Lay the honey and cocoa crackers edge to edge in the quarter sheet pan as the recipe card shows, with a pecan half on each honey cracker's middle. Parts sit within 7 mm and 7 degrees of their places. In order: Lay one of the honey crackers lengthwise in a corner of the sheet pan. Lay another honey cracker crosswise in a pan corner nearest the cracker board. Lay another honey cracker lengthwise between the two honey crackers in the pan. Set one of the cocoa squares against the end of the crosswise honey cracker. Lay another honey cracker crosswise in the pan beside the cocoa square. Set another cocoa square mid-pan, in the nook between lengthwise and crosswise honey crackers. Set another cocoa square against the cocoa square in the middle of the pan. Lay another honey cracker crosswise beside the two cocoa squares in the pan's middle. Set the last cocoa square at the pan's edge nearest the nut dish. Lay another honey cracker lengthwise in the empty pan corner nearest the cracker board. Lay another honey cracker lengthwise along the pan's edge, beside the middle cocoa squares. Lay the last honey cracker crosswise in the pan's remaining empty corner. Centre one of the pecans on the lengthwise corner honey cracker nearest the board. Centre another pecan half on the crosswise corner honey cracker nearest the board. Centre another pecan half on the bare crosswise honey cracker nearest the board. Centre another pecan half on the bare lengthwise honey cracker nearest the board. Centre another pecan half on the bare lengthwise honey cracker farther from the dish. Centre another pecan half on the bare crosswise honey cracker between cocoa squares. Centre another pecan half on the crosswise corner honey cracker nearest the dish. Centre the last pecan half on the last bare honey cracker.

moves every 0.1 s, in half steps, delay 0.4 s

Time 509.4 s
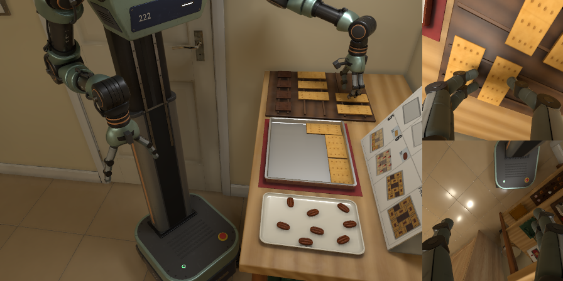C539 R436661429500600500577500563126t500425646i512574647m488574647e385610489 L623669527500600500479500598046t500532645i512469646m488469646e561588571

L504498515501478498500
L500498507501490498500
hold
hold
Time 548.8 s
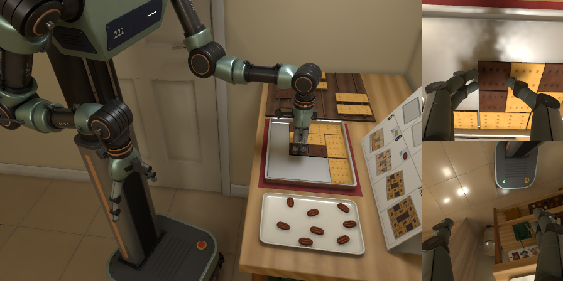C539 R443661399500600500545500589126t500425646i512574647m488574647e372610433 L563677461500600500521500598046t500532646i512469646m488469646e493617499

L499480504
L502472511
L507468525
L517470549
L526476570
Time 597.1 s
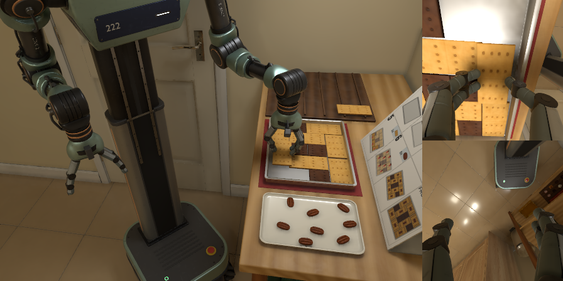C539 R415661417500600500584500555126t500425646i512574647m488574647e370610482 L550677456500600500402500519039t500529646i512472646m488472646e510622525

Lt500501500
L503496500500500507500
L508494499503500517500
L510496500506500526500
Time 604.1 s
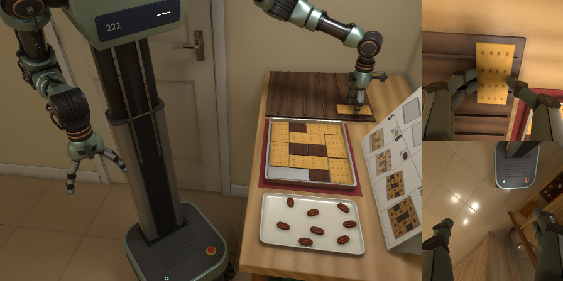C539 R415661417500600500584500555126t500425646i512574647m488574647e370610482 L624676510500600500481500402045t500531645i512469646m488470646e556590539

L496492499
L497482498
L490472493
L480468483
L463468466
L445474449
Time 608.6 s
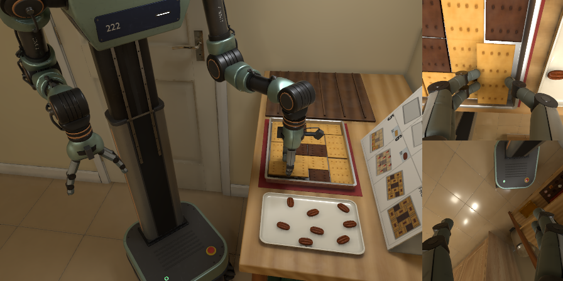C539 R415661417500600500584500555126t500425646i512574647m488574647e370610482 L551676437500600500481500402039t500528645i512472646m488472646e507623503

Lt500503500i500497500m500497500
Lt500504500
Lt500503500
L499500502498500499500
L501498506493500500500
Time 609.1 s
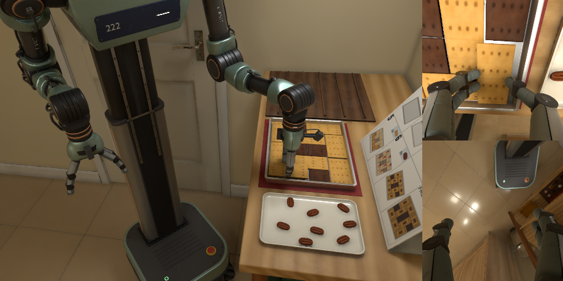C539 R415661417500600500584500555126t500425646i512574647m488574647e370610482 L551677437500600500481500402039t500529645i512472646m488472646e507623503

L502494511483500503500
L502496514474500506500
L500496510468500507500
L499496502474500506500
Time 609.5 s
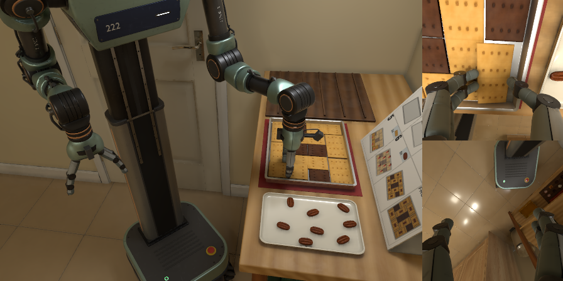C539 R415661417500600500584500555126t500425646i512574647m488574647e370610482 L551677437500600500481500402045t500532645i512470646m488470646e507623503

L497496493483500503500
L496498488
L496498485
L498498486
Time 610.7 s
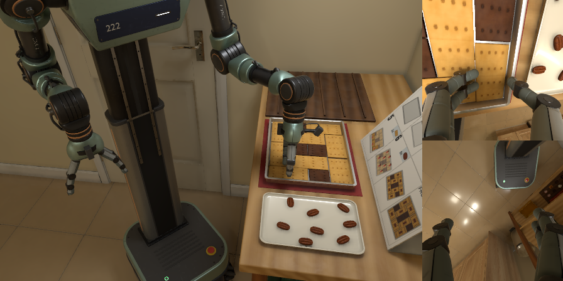C539 R415661417500600500584500555126t500425646i512574647m488574647e370610482 L550675435496597476481476405045t500532645i512470646m488470646e511623516

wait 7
R499498502500506500500t500504500i500496500m500496500 L499482502503500500500
R499498502500514500500t500512500i500488500m500488500 L497466500507500497500
R499500502500522500500 L497452500511502498500
R498500499500528500500t500510499i500490499m500490499 L494446505514502498500
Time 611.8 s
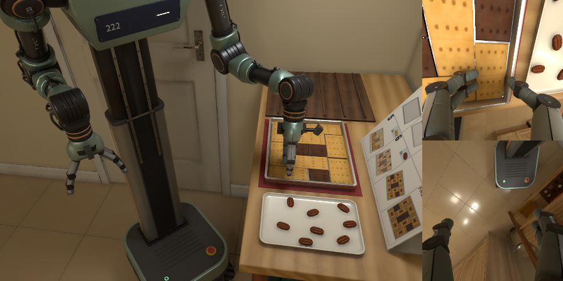C539 R415661417500600500584500555126t500425646i512574647m488574647e370610482 L550675435496597476481476405045t500532645i512470646m488470646e511623516

R498500499500530500500t500507500i500489500m500489500 L486450520517508497500
R499498502500530500500t500506500i500489500m500489500 L473460535518514496500
R498498503500532500500t500506500i500488500m500488500 L458476556516518494500
R498498503498532499500t500506500i500489498m500489498 L447490575515518496500
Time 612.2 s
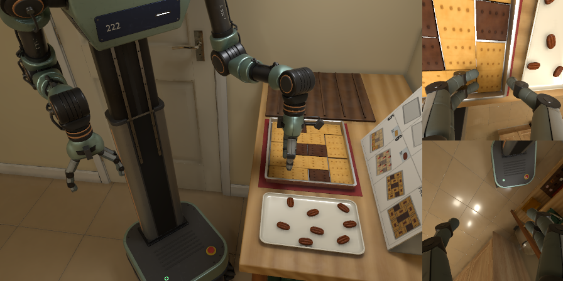C539 R415661417500600500590500544108t500436646i512562647m488562647e370610482 L550668435497598482480482404045t500532645i512470646m488470646e511623513

R498498503498532499500t500507500i500488493m500488493 L442498586514518498500
R499498502500532500500t500508500i500487487m500487487 L439498587510518497500
R500500500500530500500t500509498i500488487m500488487 L439500587507520497500
R500500500500530500500t500509494i500490491m500490491 L439500587503520500500
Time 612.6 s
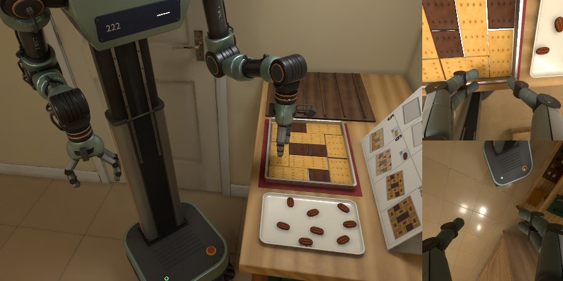C539 R415661417500600500597500523087t500445646i512548647m488548647e370610482 L544661444499600494471494405045t500532645i512470646m488470646e506624512

R499500502500532500500t500509491i500490496m500490496 L440500585500518500500
R499498502500532500500t500510487i500491498m500491498 L443500584500518500500
R500498500500532500500t500511489i500494499m500494499 L446500579500520500500
R500498500500530500500t500509493 L453498567502518501500
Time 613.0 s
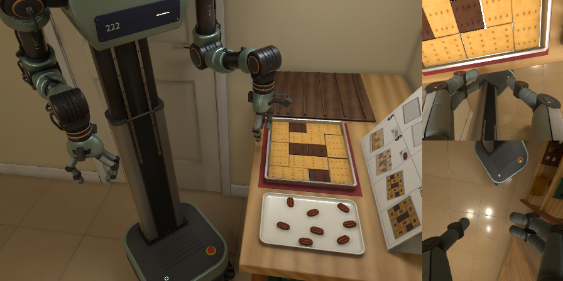C539 R415661417500600500600500500060t500455645i512531633m488531633e370610482 L531661462501600500458500409045t500532645i512470646m488470646e492623525

R500500500500524500500t500507497i500499500m500499500 L468498546502514501500
R500500500500518500500t500506500 L480500528500510500500
Rt500505500 L492500511500506500500
Rt500505500i500499500m500499500
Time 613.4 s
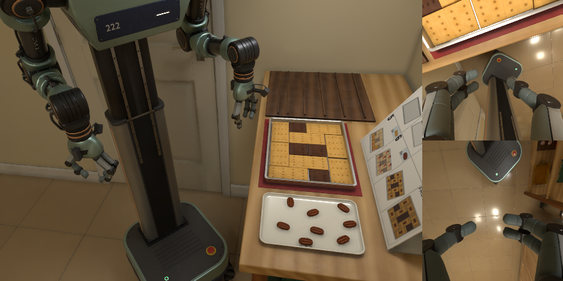C539 R415661417500600500597500477037t500468631i512522630m488522630e370610482 L519661479501600499445500416045t500532645i512470646m488470646e480615545

Rt500506498i500497499m500497499
Rt500501500i500499500m500499500
Ri500501500m500501500
hold
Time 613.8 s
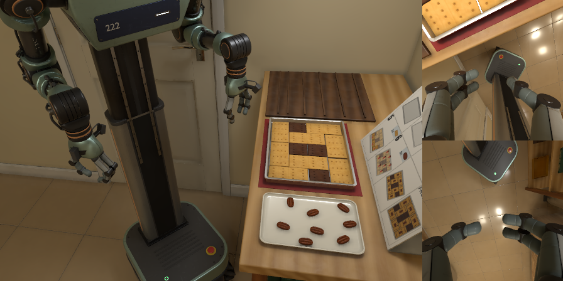C539 R414661417500600500594500467029t500476629i512522630m488522630e370610482 L515661484501600500440500420045t500532645i512470646m488470646e475609553

L500500500
L501502498
hold
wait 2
B500500502
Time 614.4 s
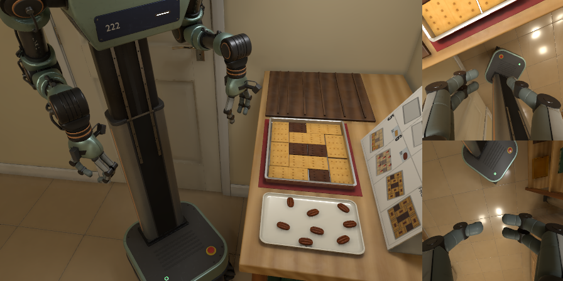C539 R414661417500600500594500467027t500477629i512522630m488522630e370610482 L515661484500600500440500420045t500532645i512470646m488470646e475609552

B500501507
B499501516
B498502525
B497502534
B496503541
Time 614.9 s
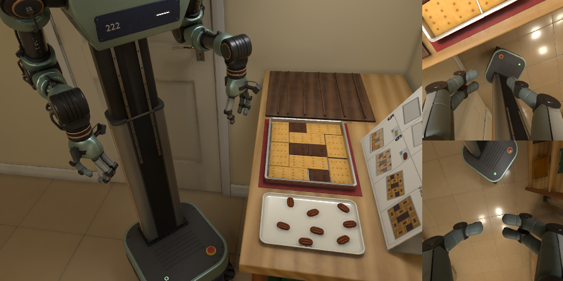C539 R415661417500600500595500468027t500477629i512522630m488522630e370610482 L516661484500600500441500420045t500532645i512470646m488470646e475609552

B495504548
L499498502 B495505555
B495505562
B494505567
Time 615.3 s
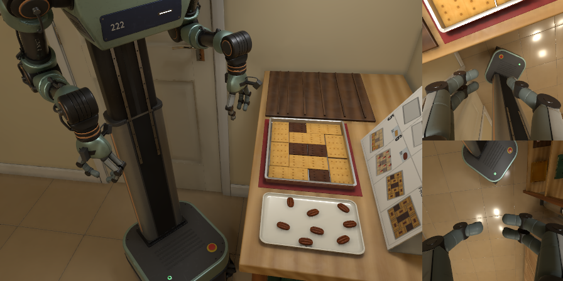C539 R421661416500600500597500475027t500477629i512522630m488522630e371610478 L516661492500600500447500415045t500532645i512470646m488470646e471609556

B493505572
B493506578
B493506579
B492506582
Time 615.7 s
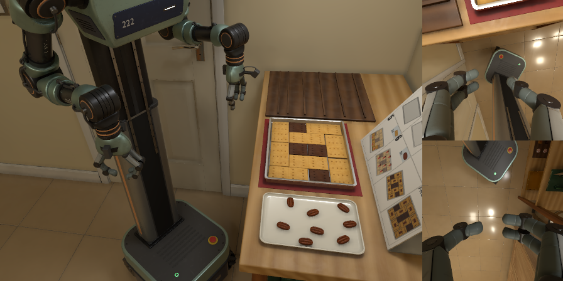C539 R434661418500600500600500492027t500477629i512522630m488522630e375610471 L515661508500600500462500407045t500532645i512470646m488470646e461609563

B492506583
B492506586
B492506584
B492506584
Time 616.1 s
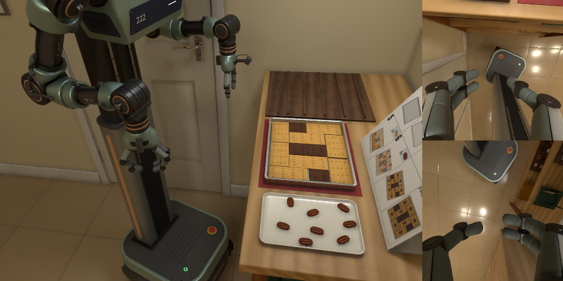C539 R451661423500600500599500515027t500477629i512522630m488522630e381610461 L510661529500600500484500401045t500532645i512470646m488470646e445609571

B493506583
B493506578
B493506577
B494506570
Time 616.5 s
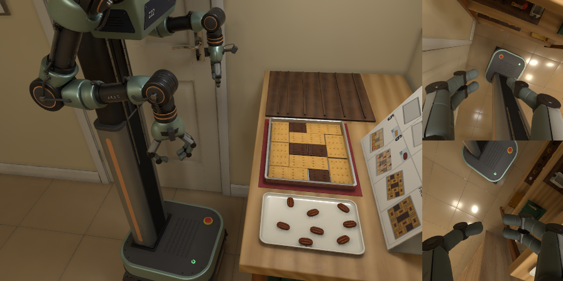C539 R468661433500600500592500539027t500477629i512522630m488522630e390610453 L498661550500600500509500400045t500532645i512470646m488470646e426609574

B494505565
B494504560
B495504553
B496504547
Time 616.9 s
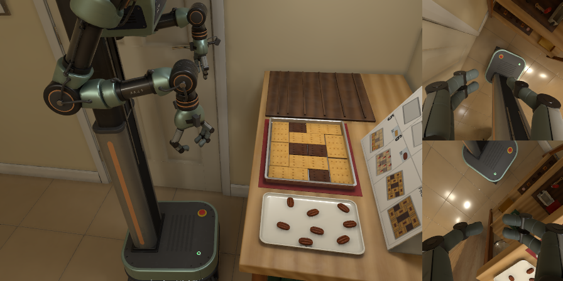C539 R481661446500600500581500559027t500477629i512522630m488522630e401610447 L484661567500600500532500405045t500532645i512470646m488470646e407609573

B497503538
B498502530
B498502521
B499501513
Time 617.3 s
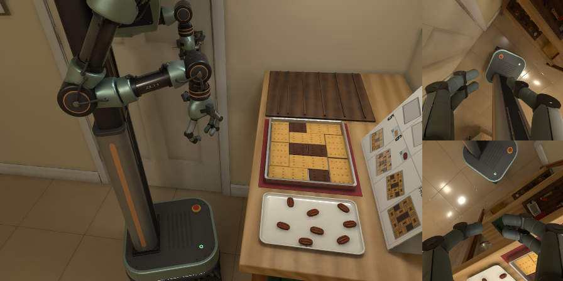C539 R488661457500600500570500572027t500477629i512522630m488522630e410610444 L470661577500600500547500412045t500532645i512470646m488470646e393609569

hold
hold
hold
hold
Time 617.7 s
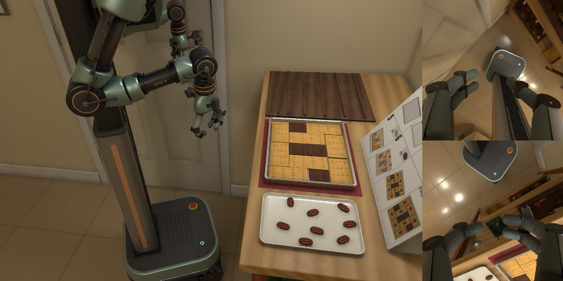C539 R491661462500600500564500577027t500477629i512522630m488522630e415610444 L464661580500600500554500416045t500532645i512470646m488470646e386609567

hold
hold
R506500495500506500500
R516500484500512500500
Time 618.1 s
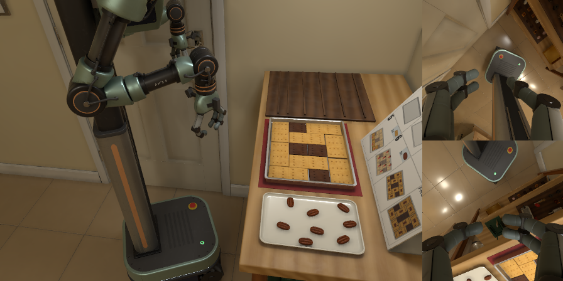C539 R492661462500600500563500577027t500477629i512522630m488522630e415610443 L464661580500600500555500416045t500532645i512470646m488470646e386609566

R530500468500520500500
R541498453500526500500
R549498444500526500500
R552500444502524501500
R556500442502526501500
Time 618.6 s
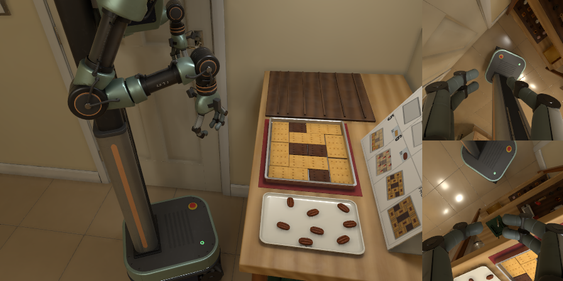C539 R493661461500600500567500575027t500477629i512522630m488522630e418611438 L463661581500600500555500416045t500532645i512470646m488470646e386609566

R559498437500528500500
R563498435501528498500
R561498435501528498500
R562498433500528500500
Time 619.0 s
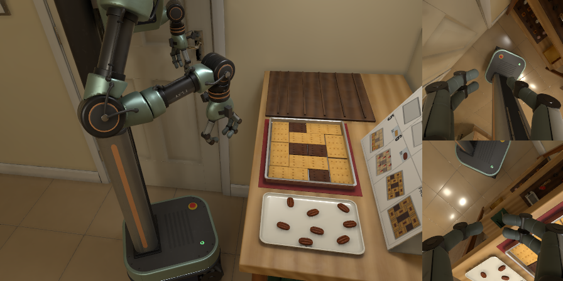C539 R502661451500600500579500562027t500477629i512522630m488522630e436605408 L464661580500600500555500416045t500532645i512470646m488470646e386609566

R562498433500528500500
R565502433500528500500
R561510435498528499500
R562526433498528499500
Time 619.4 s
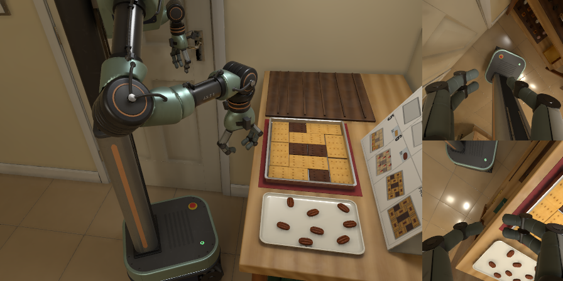C539 R515661437500600500589500545027t500477629i512522630m488522630e457585387 L464661580500600500555500416045t500532645i512470646m488470646e386609566

R559540434500528497500
R556550439501528498500
R550552447498528499500
R538544461498524499500
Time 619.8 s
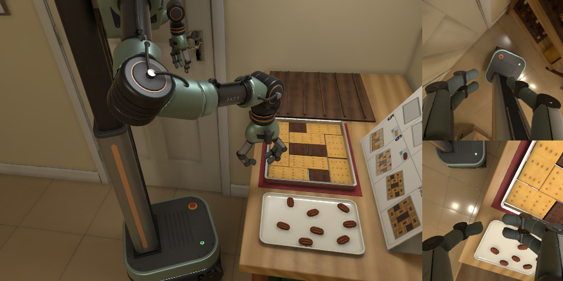C539 R529662422499600500597501525027t500477629i512522630m488522630e467576382 L464661580500600500555500416045t500532645i512470646m488470646e386609566

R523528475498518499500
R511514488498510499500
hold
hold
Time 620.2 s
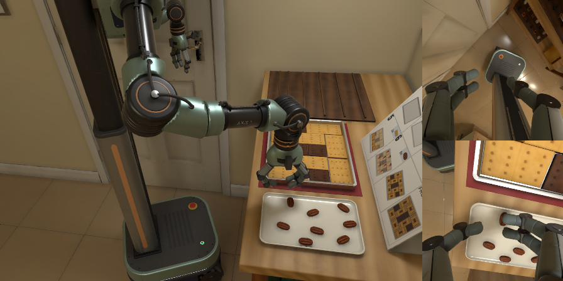C539 R541672409500600501600500504027t500477629i512522630m488522630e468590390 L464661580500600500555500416045t500532645i512470646m488470646e386609566

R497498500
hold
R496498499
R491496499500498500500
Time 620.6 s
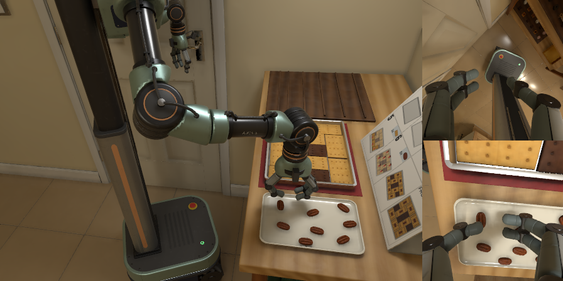C539 R545676406500600500600500495027t500477629i512522630m488522630e470595394 L464661580500600500555500416045t500532645i512470646m488470646e386609566

R482496497500496500500
R472498495500494500500
R470500494500494500500
R477498494500494500500
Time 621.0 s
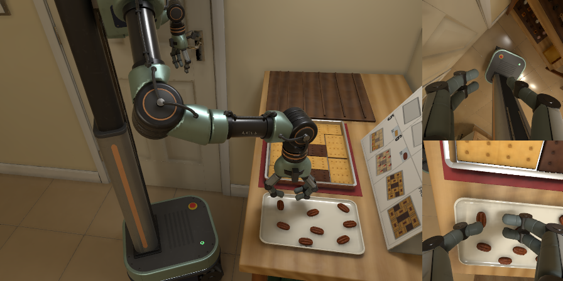C539 R544676405500600500600500496027t500477629i512522630m488522630e469594394 L464661580500600500555500416045t500532645i512470646m488470646e386609566

R487498498
hold
hold
hold
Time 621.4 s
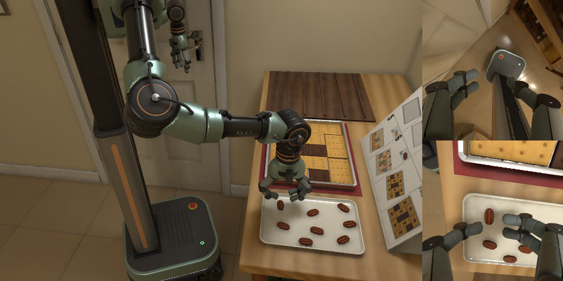C539 R540676404500600500600500499027t500477629i512522630m488522630e467590390 L464661580500600500555500416045t500532645i512470646m488470646e386609566

hold
R499496502
hold
R499496502
hold
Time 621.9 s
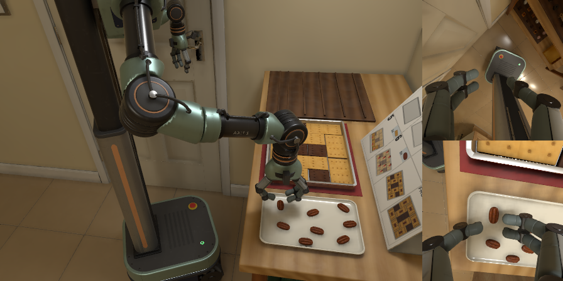C539 R538676404500600500600500501027t500477629i512522630m488522630e466588389 L464661580500600500555500416045t500532645i512470646m488470646e386609566

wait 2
R499504502500502500500
R498512503500504500500
R499522504500510500500
R502530504500514500500
R502526504500512500500
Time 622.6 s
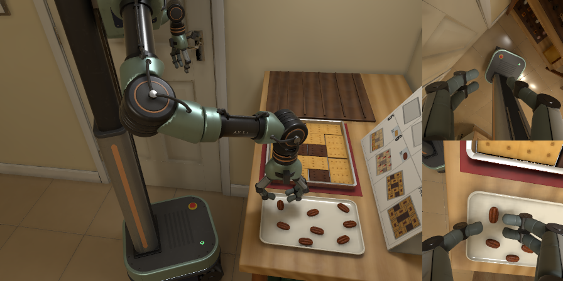C539 R539676404500600500600500501027t500477629i512522630m488522630e466588389 L464661580500600500555500416045t500532645i512470646m488470646e386609566

R500516503498508499500
R499508502498504499500
hold
hold
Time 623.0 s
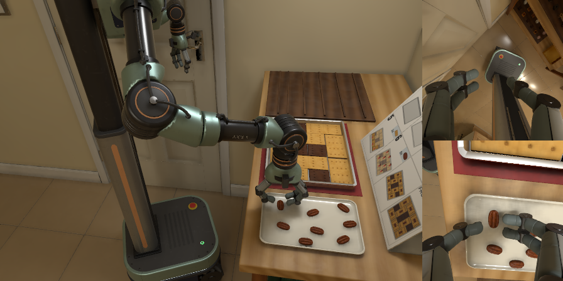C539 R539681404500600500600500494027t500477629i512522630m488522630e466593392 L464661580500600500555500416045t500532645i512470646m488470646e386609566

Rt500504500i500496500m500496500
Rt500505500i500495500m500495500
hold
Rt500503500i500495500m500495500
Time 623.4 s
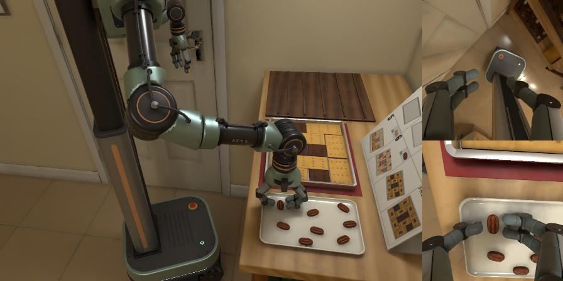C539 R539683404500600500600500491027t500477629i512522630m488522630e466596394 L464661580500600500555500416045t500532645i512470646m488470646e386609566

Rt500502500i500495500m500495500
Rt500503500i500495500m500495500
Rt500503500i500495500m500495500
Rt500501500i500498500m500495500
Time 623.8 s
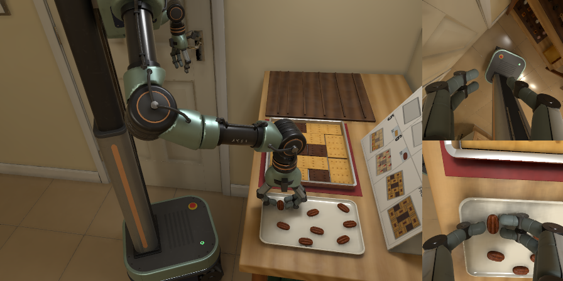C539 R539683404500600500600500491018t500482629i512517630m488517630e466596394 L464661580500600500555500416045t500532645i512470646m488470646e386609566

Rt500501499i500499499m500499499
Rt500501498
hold
Rt500503498i500498499m500498499
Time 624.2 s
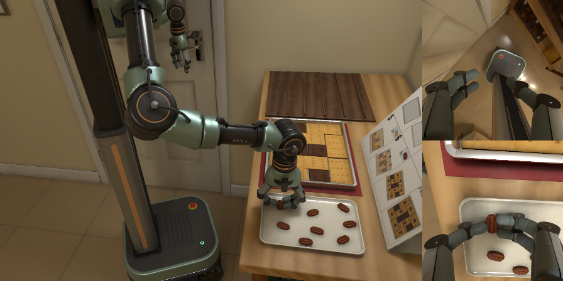C539 R539683404500600500600500491012t500484630i512513631m488513631e466596394 L464661580500600500555500416045t500532645i512470646m488470646e386609566

Rt500503499
hold
hold
R499488502
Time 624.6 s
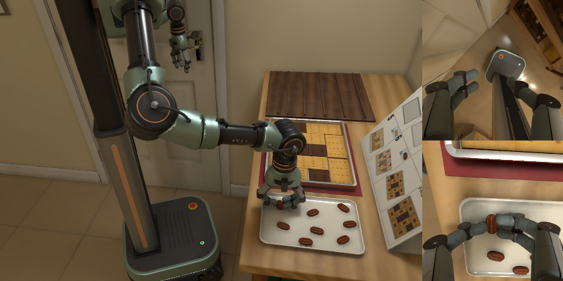C539 R539683404500600500600500491012t500483629i512513630m488513630e466596394 L464661580500600500555500416045t500532645i512470646m488470646e386609566

R500476503
R501468513
R501464526500502500500
R506466551
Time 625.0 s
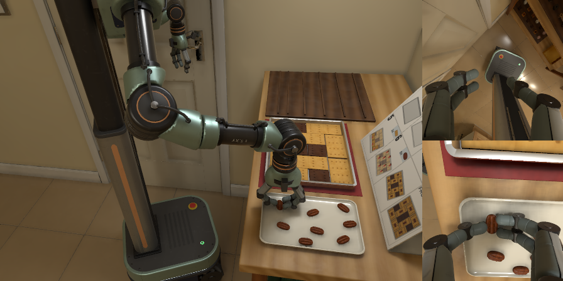C539 R539683404500600500600500491012t500483630i512513630m488513631e466596394 L464661580500600500555500416045t500532645i512470646m488470646e386609566

R511472574500504500500
R517482598
R519492609500504500500
R519498612
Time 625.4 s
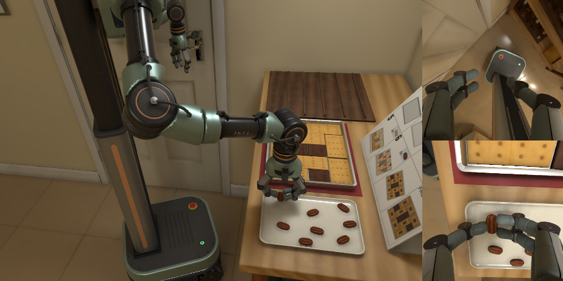C539 R539677407500600500599500490012t500483630i512513630m488513631e466592392 L464661580500600500555500416045t500532645i512470646m488470646e386609566

R518498613500502500500
R516498612500502500500
R518498613500504500500
R517500610
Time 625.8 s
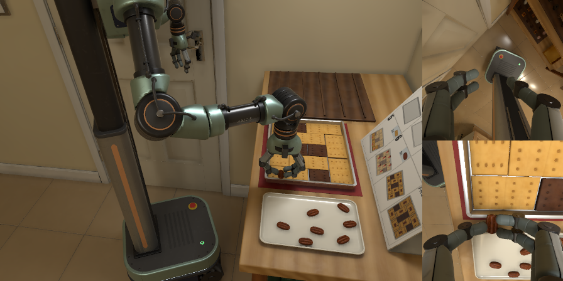C539 R543674428500600500599500487012t500483630i512513630m488513631e467604403 L464661580500600501555500416045t500532645i512470646m488470646e386609566

R518500613500504500500
R516502612
R515502606500502500500
R514504601500502500500
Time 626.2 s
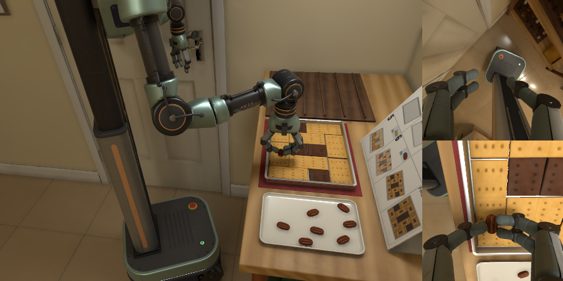C539 R547674451500600500599500485012t500483630i512513630m488513631e470618427 L464661580500600500555500416045t500532645i512470646m488470646e386609566

R514504584500504500500
R508502557
R505500535
R500500514
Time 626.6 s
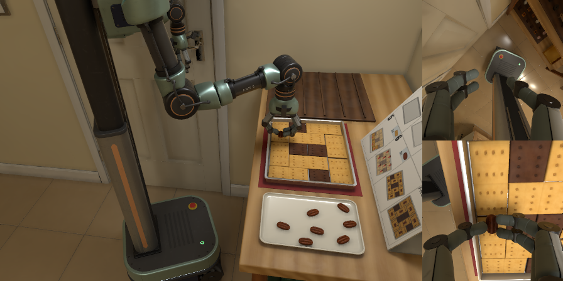C539 R551675474500600500599500483012t500483630i512513630m488513631e474623454 L464661581500600500555500416045t500532645i512470646m488470646e386609566

R499498504
hold
hold
hold
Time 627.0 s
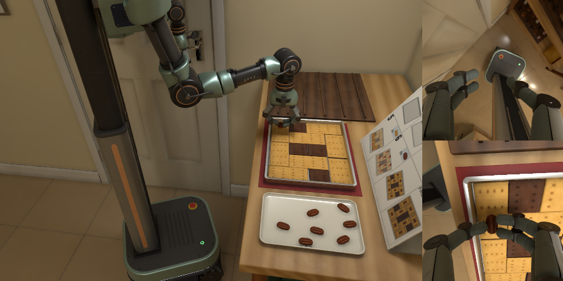C539 R553675486499600500598501482012t500483630i512513630m488513631e476622467 L464661581500600500555500416045t500532645i512470646m488470646e386609566

hold
R498500496
hold
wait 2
R498504499500500503500
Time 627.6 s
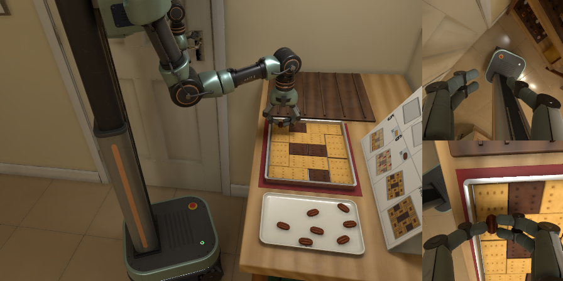C539 R553675486500600500598500482012t500483630i512513630m488513631e476622467 L464661581500600500555500416045t500532645i512470646m488470646e386609566

R498510499501500508500
R500518500501498516500
R502522501503496520500
R500520500504498518500
R498512499504498512500t500502499i500498500
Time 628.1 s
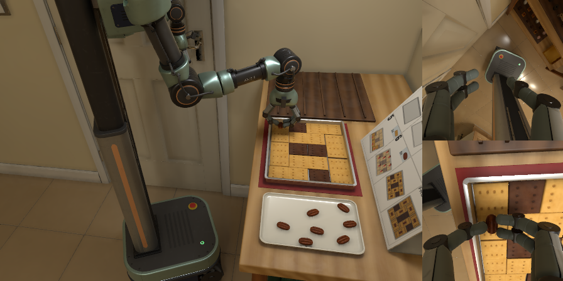C539 R553676486499600500598501482012t500483630i512513630m488513631e476622467 L464661581500600500555500416045t500532645i512470646m488470646e386609566

R498506499t500501500i500499500m500499500
Rt500499500i500501500m500501500
Rt500498500i500503500m500503500
Rt500496500i500504500m500504500
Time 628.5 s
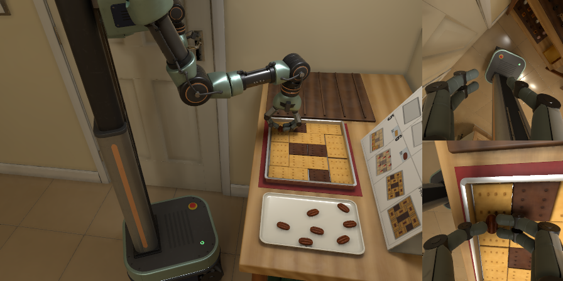C539 R553680486487599502598513484012t500483630i512513630m488513631e484620466 L464661581500600500555500416045t500532645i512470646m488470646e386609566

Rt500497500i500505500m500505500
Rt500499500
hold
hold
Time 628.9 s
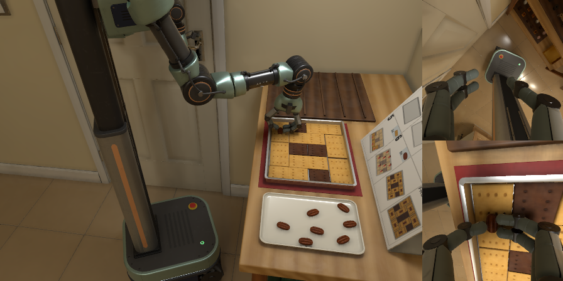C539 R553681486484599503597516484014t500483630i512514631m488514631e485620465 L464661581500600500555500416045t500532645i512470646m488470646e386609566

hold
hold
R498490499
R498484499
